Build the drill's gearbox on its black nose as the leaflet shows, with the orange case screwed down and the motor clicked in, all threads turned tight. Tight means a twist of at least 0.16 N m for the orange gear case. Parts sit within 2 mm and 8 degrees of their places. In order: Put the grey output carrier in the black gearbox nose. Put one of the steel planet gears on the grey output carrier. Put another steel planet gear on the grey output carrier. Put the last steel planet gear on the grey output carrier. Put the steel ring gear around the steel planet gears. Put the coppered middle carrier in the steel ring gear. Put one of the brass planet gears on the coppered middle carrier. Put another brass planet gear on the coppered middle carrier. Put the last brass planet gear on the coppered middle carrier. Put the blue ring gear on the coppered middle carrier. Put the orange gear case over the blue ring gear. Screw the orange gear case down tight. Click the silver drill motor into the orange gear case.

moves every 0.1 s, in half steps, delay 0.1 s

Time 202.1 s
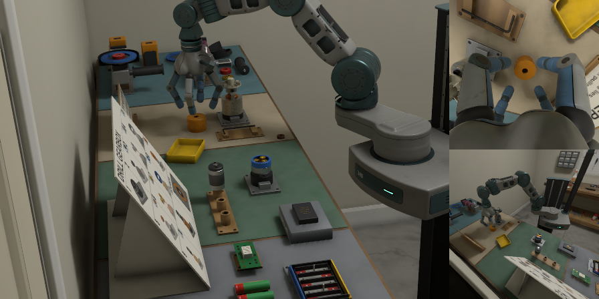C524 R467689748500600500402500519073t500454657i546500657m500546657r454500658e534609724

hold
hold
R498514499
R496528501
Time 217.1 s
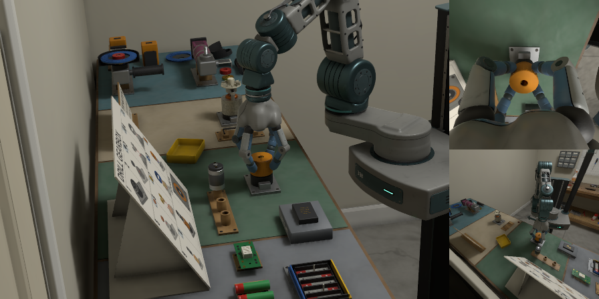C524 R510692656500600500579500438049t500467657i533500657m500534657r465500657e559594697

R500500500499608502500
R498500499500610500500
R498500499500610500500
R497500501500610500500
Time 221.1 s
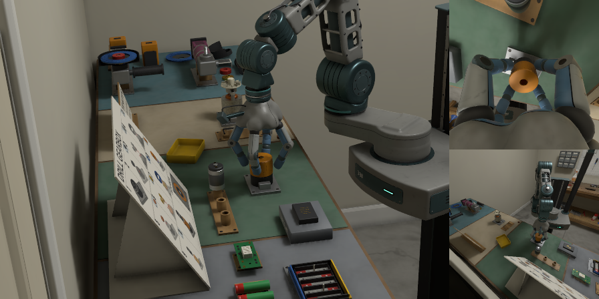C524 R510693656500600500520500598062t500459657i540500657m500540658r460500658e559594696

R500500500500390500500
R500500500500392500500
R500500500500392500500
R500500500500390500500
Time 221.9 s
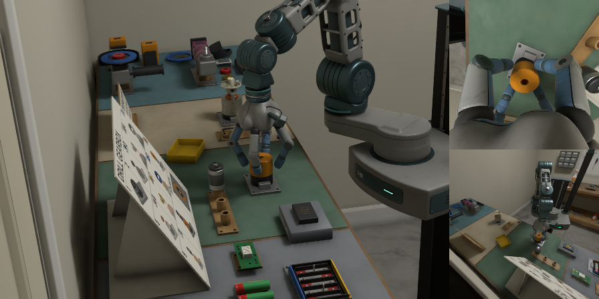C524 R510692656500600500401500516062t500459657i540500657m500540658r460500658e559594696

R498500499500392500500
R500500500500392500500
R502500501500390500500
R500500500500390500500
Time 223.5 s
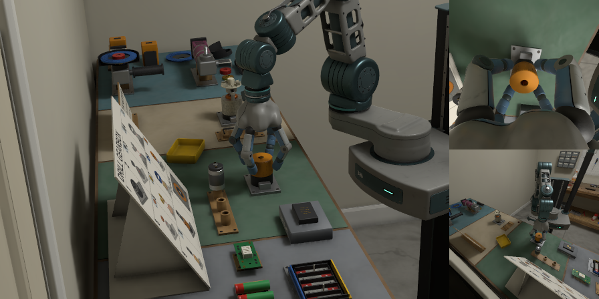C524 R510692656500600500588500453062t500459657i540500657m500540658r460500658e559595697

hold
Rt500505500i495500500m500495500r505500500
hold
Ri495500500m500495500r505500500
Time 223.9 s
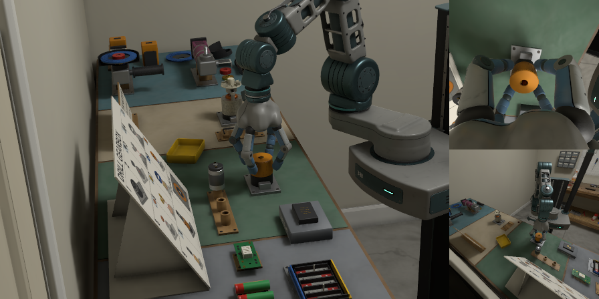C524 R510692656500600500588500452058t500462657i538500657m500538658r462500658e559595697

Rt500505500i495500500m500495500r505500500
Rt500505500i495500500m500500499r500500499
Rt500501500i498500499m500498499r502500499
Rt500504498i492500497m500491497r509500497
Rt500508497i486500495m500483495r517500495
Rt500511495i483500493m500481493r519500493
hold
R500500500500512500500t500510497m500482494r518500494
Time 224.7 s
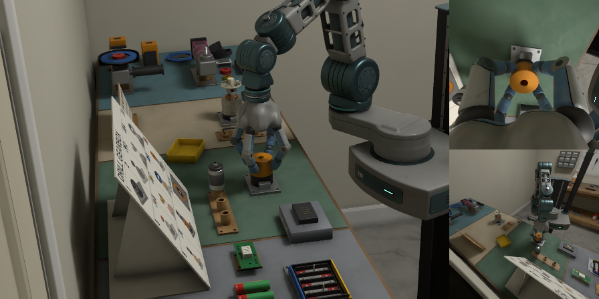C524 R510693656500600500588500452050t500466657i534500657m500535657r465500657e559595697

R500500500500532500500
R500500500500560500500
R500500500500588500500
R500500500500604500500
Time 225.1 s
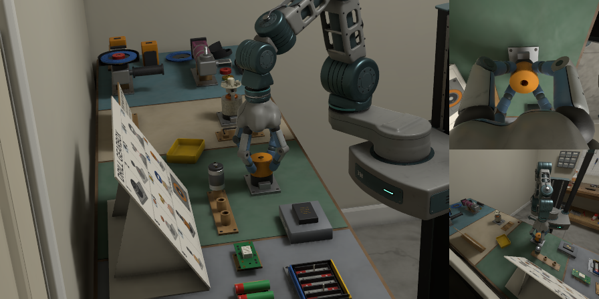C524 R510693656500600500574500433049t500466657i534500657m500535657r465500657e559595697

R500500500500608500500
R500500500500608500500
R500500500500610500500
R500500500501610498500
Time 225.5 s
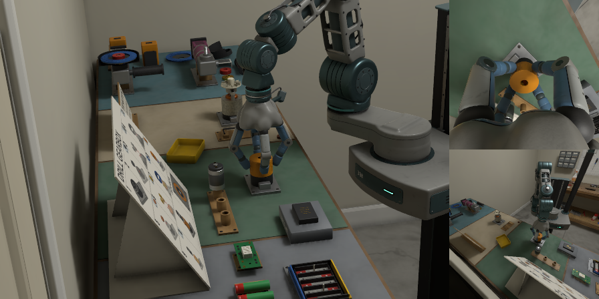C524 R510693655500600500506500400049t500466657i534500657m500535657r465500657e559594697

R497500501501608498500
R497500501500608500500
R499500502500610500500
R499500502500610500500
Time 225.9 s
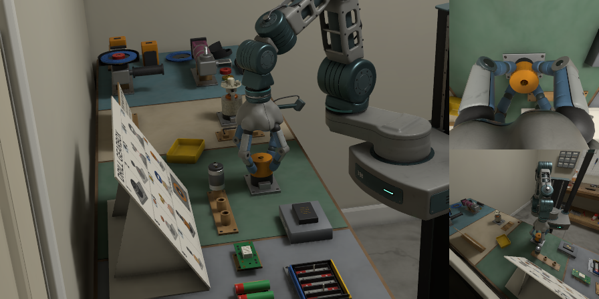C524 R510693655500600500432500427049t500466657i534500657m500535657r466500657e559594696

R499500502500610500500e501504504
R499500502500610500500
R499500502498608499500
R499500502499608497500
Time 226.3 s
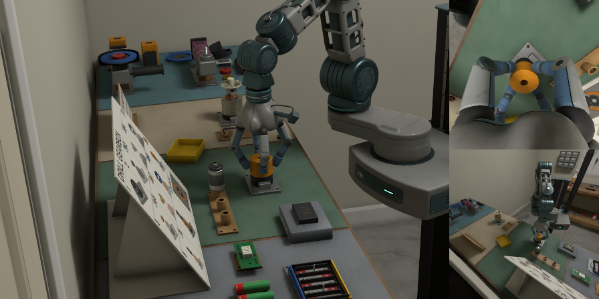C524 R510693655500600500401500489049t500466657i534500657m500535657r466500657e559595697

R499500502500610500500
R499500502500610500500
R499500502500610500500
R499500502500608500500
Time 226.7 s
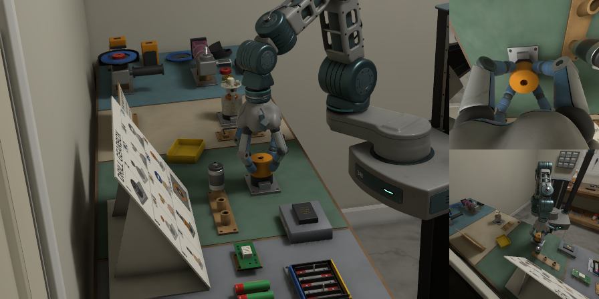C524 R510693655500600500430500571049t500466657i534500657m500535657r466500657e559594696

R501500503500608500500
R501500503500610500500
R501500503500610500500
R501500503500598500500
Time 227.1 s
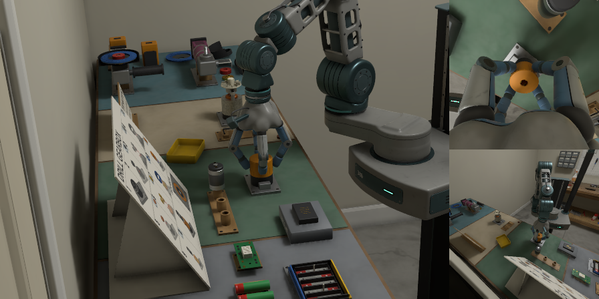C524 R510693655500600500502500600049t500466657i534500657m500534657r466500657e559594696

R499500502500578500500
R499500502500552500500
hold
R499500502500508500500t500511496i484501495m500485494r516501494
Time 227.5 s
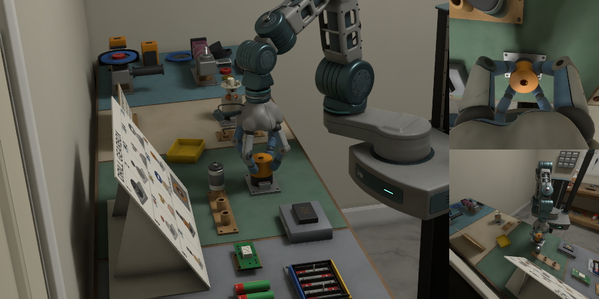C524 R510693655500600500555500584049t500465657i534500657m500533657r466500657e559594696

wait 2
Rt500506498i492500497m500492497r508500497
Rt500500501i500500499m500500501r501500500
Rt500498500i502500500m500502500r498500500
R500500500t500496500i504500500m500504500r496500500
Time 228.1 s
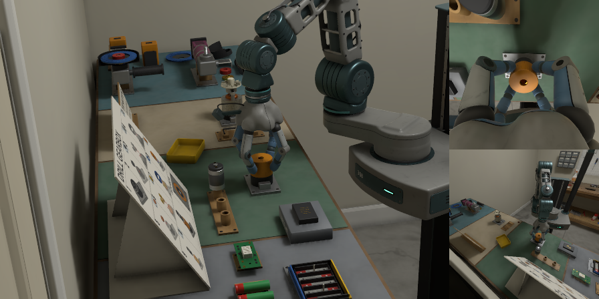C524 R510693656500600500557500582051t500464658i535500657m500534658r465500658e559594696

hold
Ri502500500
Ri501500500m500502500
Ri501500500m500502500r499500500
R500490500
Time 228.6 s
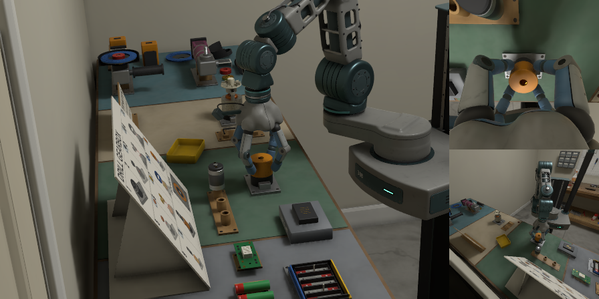C524 R510693656500600500558500582058t500461658i538500657m500538657r461500657e559594696

R500474500
R498462499500494500500i501500501
R497460497500484500500
R493464495500474500500
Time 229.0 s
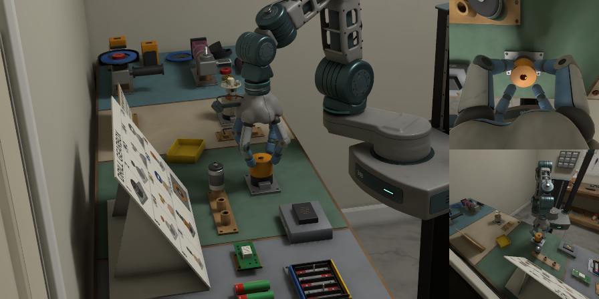C524 R510687656500600500555500583059t500461658i539500657m500539657r461500658e561593697

R488472493500468500500
R483480489500466500500
R481484489500464500500
R479484486500462500500e484506492
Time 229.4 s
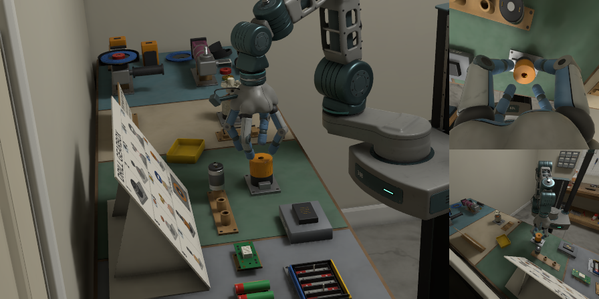C524 R507682654500600499537500593059t500461658i539500658m500539657r461500658e561593697

R479484486500464500500e482506491
R479488488500464500500e483506489
R477488487500464500500
R478488485500464500500
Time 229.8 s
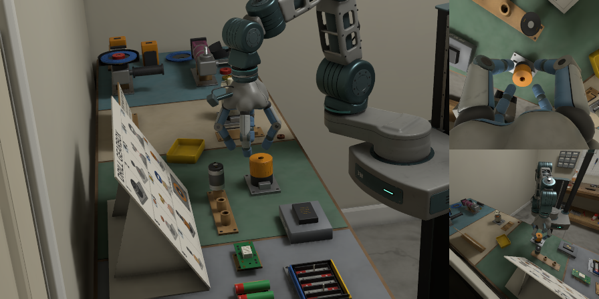C524 R502678651500600500507500600059t500461658i539500658m500539657r461500658e557594695

R478488485500464500500
R478490485499464502500
R476490485499464502500
R477490487500464500500
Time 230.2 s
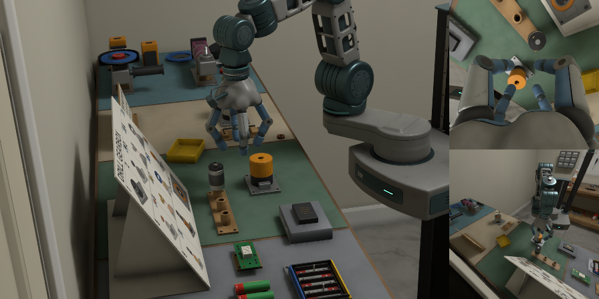C524 R497676648500600499480501598059t500461658i539500658m500539657r461500658e553595692

R477492487500464500500
R476492485500464500500
R476490485500464500500
R476490485500466500500
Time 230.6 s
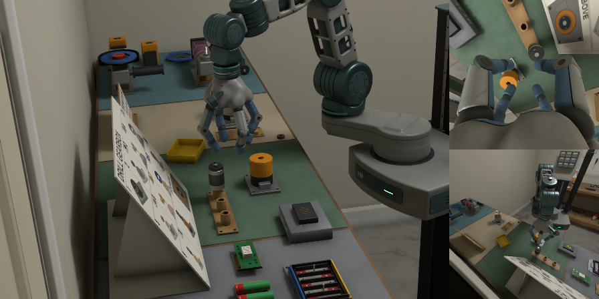C524 R493674645500600500457501590059t500461658i539500658m500539657r461500658e549596688

R478492485502464501500
R478494485499464502500
R476496485499464502500
R475500487500466500500
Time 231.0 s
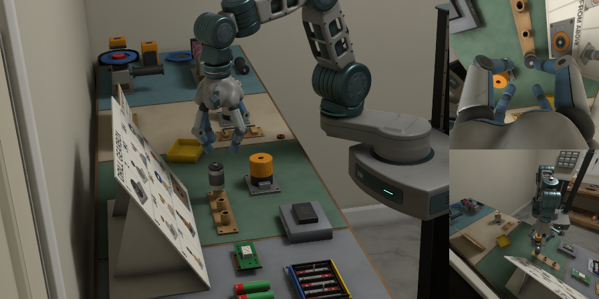C524 R488672642500600500435500576059t500461658i539500658m500539657r461500658e545597685

R478508485500470500500
R483516489500478500500
R493524495
R498522499
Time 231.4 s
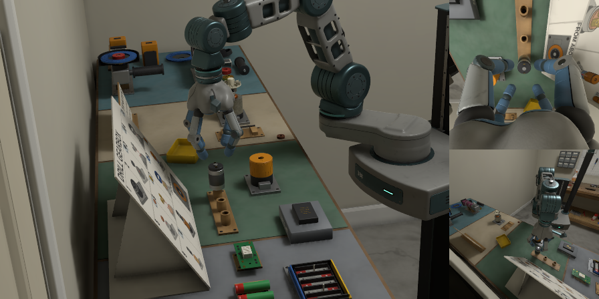C524 R483675639501600500419501559059t500461658i539500658m500539657r461500658e541599681

R500514500
hold
R502502501
hold
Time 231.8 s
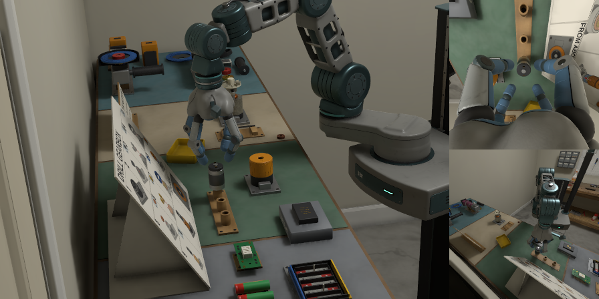C524 R483677639500600500419500559059t500461658i539500658m500539657r461500658e540600681

hold
hold
R501522498
R503542499
R500550500
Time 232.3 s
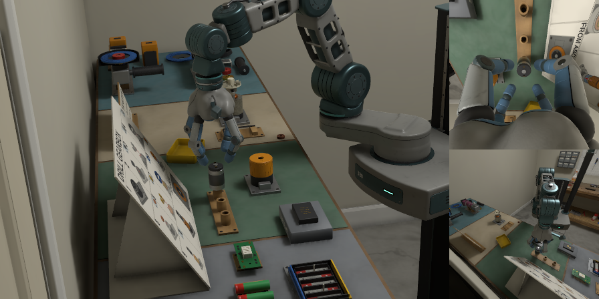C524 R483679639500600500419500559059t500461658i539500658m500539657r461500658e540600681

R500544500
R500534500
R500522500
hold
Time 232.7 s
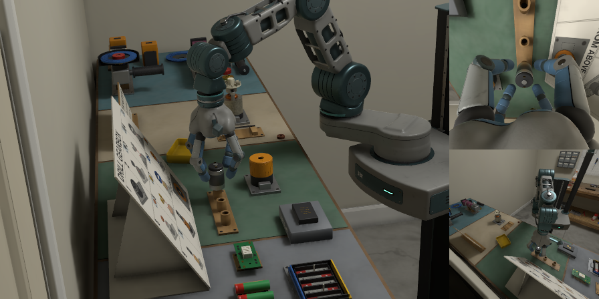C524 R483688639501600500419500559059t500461658i539500658m500539657r461500658e538601680

R502502501
hold
hold
Rt500505500i494500500m500495500r505500500
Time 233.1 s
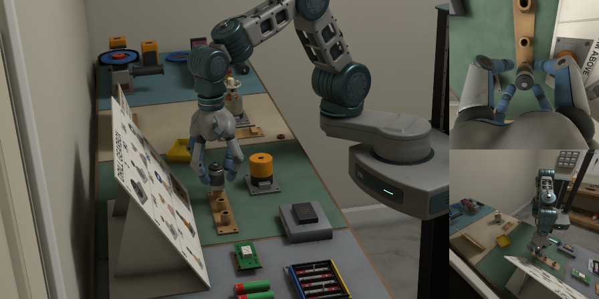C524 R483690639500600500419500559059t500461658i539500658m500539657r461500658e538601680

hold
Rt500505500i494500500r505500500
Rt500505500i494500500m500495500r505500500
Rt500505500i494500500m500495500r505500500
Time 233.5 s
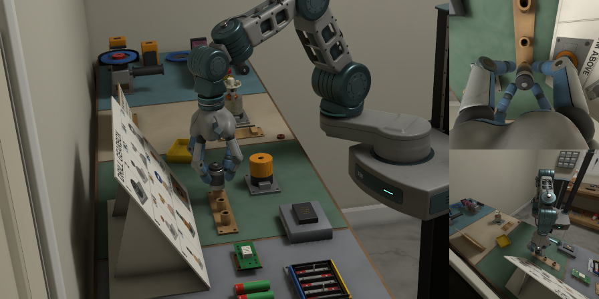C524 R483690639500600500419500559050t500466658i534500658m500535657r465500657e538601680

Rt500505500i494500500m500495500r505500500
Rt500505500i494500500m500495500r505500500
Rt500505500i494500500m500495500r505500500
Rt500505500i494500500m500495500r505500500
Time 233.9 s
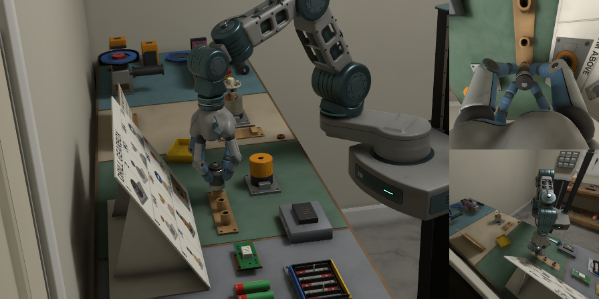C524 R483690639500600500419500559038t500472658i527500658m500529657r471500657e538601680

Rt500505500i499500499m500495500r505500500
Rt500501500i497500499m500499500r501500500
Rt500509496i483500493m500486494r514500494
Rt500516491i472500486m500475487r524500487
Rt500518491i471500485m500473486r526500486
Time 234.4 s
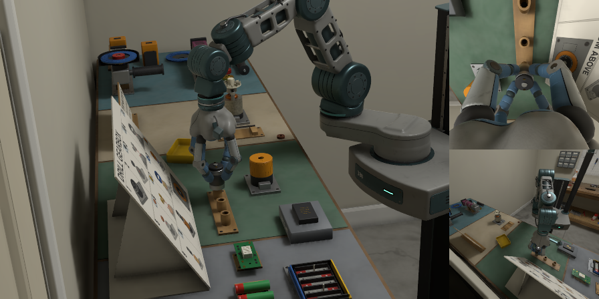C524 R483689639500600500419500559032t500475658i525500658m500526658r474500658e538601680

R500496500t500516492
R500482500i473500485m500474486
R501462503
R514442509
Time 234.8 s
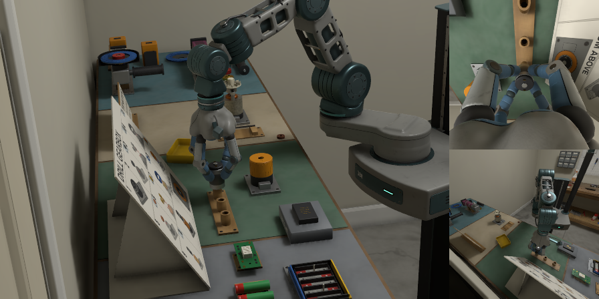C524 R483688639500600500419500559030t500477657i524500658m500526657r475500657e539601680

R530432517
R554434532t500518491i470500483m500471484r529500484
R573444544t500520489i466500479m500468480r532500481
R582456549t500522488i463500477m500464478r535500479
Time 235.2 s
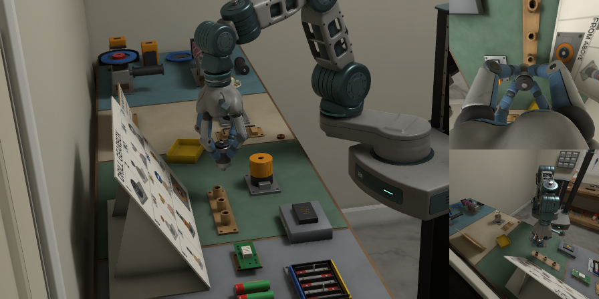C524 R490676643500600500419500559030t500477657i524500658m500525657r475500657e547597686

R578466548r535500478
R568482542
R554500532
R531516520
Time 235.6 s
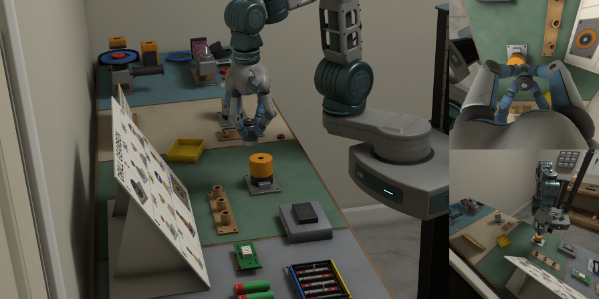C524 R506668653500600499419500559029t500477656i524500658m500525657r475500657e562594698

R511524506
R500518500
R498510499
hold
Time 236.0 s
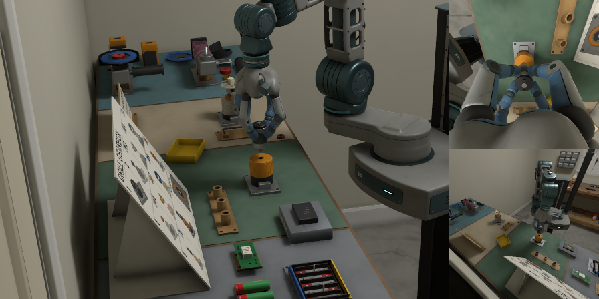C524 R510672655500600500419500559029t500477656i524500658m500525657r475500657e564594700

hold
hold
R501512498
R503526497
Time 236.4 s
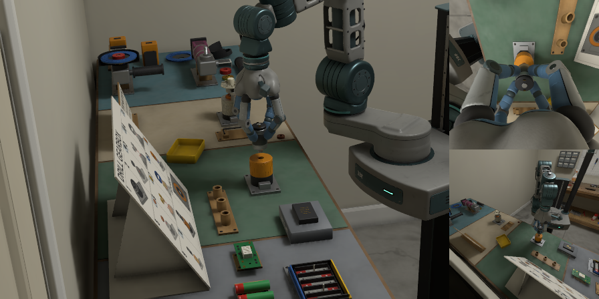C524 R510673655500600500419500559029t500477656i524500658m500525657r475500657e564594700

R501526496
R501518498
R500512500
R500510500
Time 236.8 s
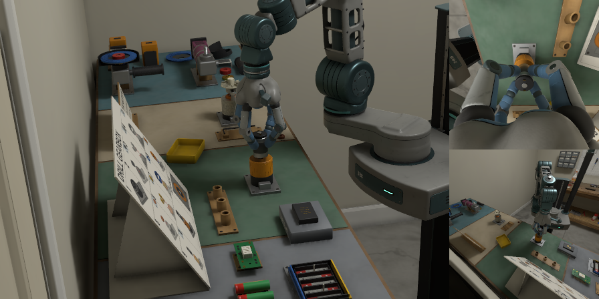C524 R510678655500600500419500559029t500477656i524500658m500525657r475500657e563594699

R500508500
R501508498499498502500
R501512498
R500516500500500500500
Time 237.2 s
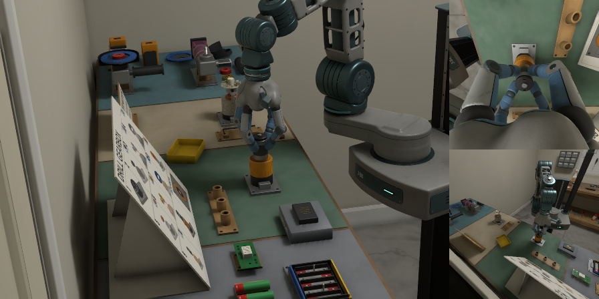C524 R510680655499600500419500559029t500477656i523500658m500525657r476500657e563594699

R500520500
R501522498
R501526498
R501530498
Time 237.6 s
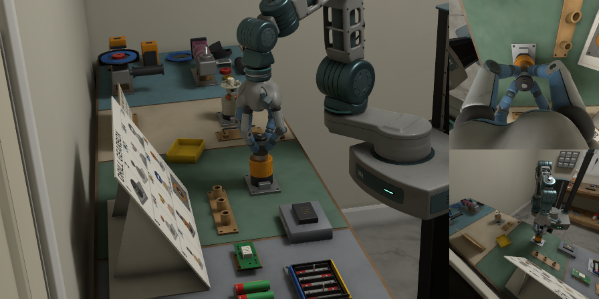C524 R510680655499600500419499559029t500477656i523500657m500525657r476500657e563593699

hold
R500530500
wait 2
R501520498
R501510498
R501504498
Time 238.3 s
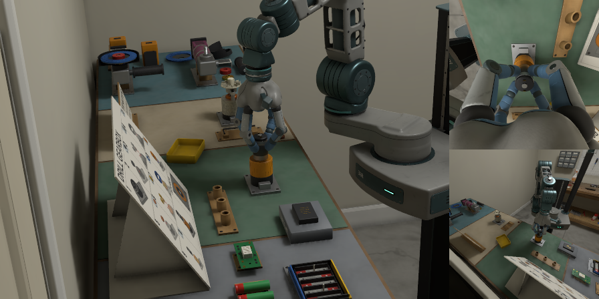C524 R510680655499600500419499559029t500477656i523500657m500525657r476500656e563594699

R501498498
R501496498
hold
R501496498
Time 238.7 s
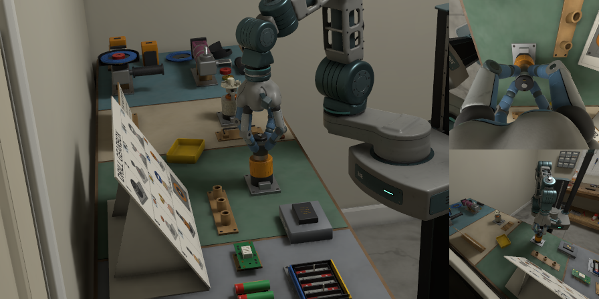C524 R510680655499600500419500559029t500477656i523500657m500525657r475500657e563594699

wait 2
Rt500512494i480500490m500481491r519500491
Rt500500499i500500499m500500499r500500499
Rt500498500i502500500m500502500r498500500
Rt500496500i504500500m500504500r496500500
Rt500489501i512500500m500509500r490500500
Rt500489501i512500500m500511500r488500500
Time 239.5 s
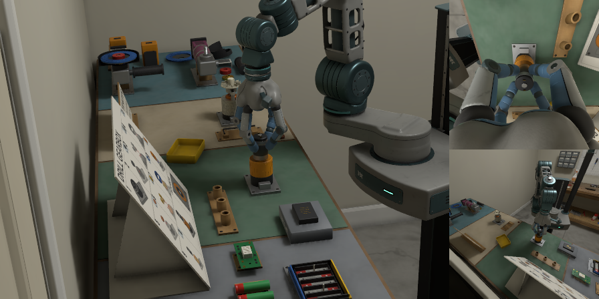C524 R510679655500600500419500559035t500475656i526500658m500529657r472500657e563594699

Ri509500500m500507500r492500500
Rr497500500
hold
Rt500499500
R500492500
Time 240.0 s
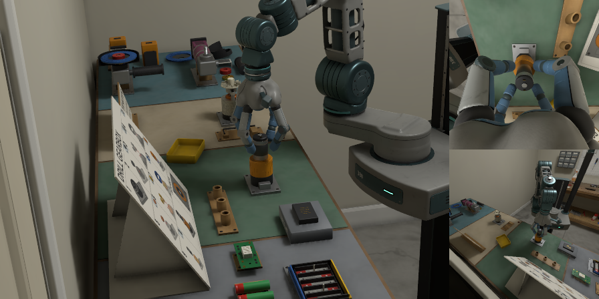C524 R510679655500600500419500559055t500464657i537500658m500537657r462500657e563594699

R500478500
R500456500
R500438500
R500430500
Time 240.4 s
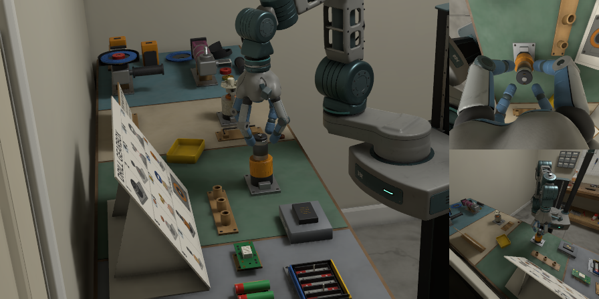C524 R510672655500600500419500559055t500463657i537500658m500537657r462500657e564593700

R500432500
R500442500
R500458500
R500474500
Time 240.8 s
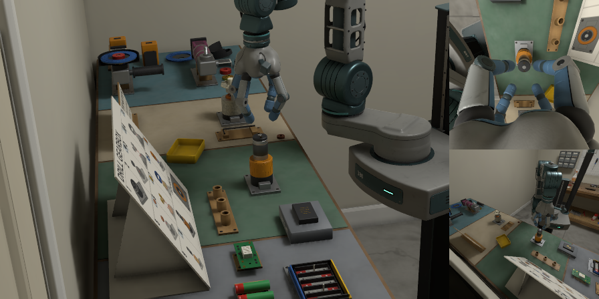C524 R510659655500600499419500559055t500463657i537500658m500537657r463500657e566594701

R500488500
hold
R500500500
hold
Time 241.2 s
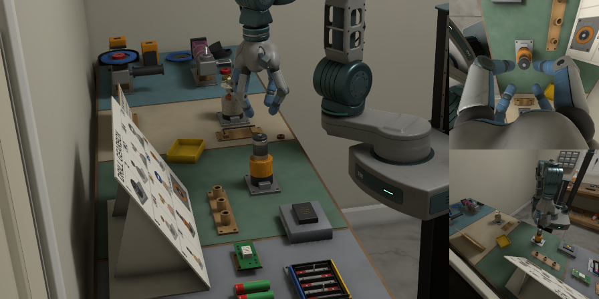C524 R510657655500600500419500559055t500463657i537500658m500537657r463500657e566594701

hold
hold
hold
hold
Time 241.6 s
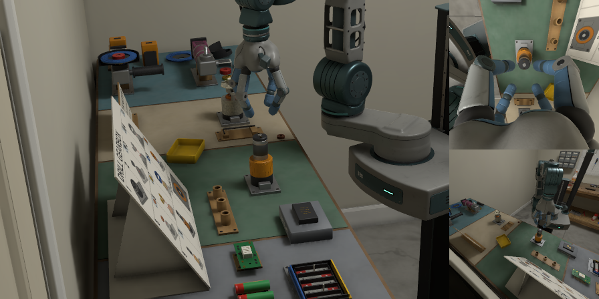C524 R510656655500600500419500559055t500463657i537500658m500537657r463500657e566594701

hold
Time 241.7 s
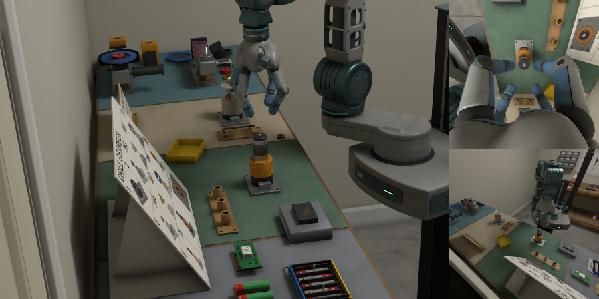C524 R510657655500600500419500559055t500463657i537500658m500537657r463500657e566594701

hold
hold
hold
hold
hold
hold
hold
hold
hold
hold
hold
hold
hold
hold
hold
hold
hold
hold
hold
hold
hold
hold
hold
hold
hold
hold
R500498500
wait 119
done
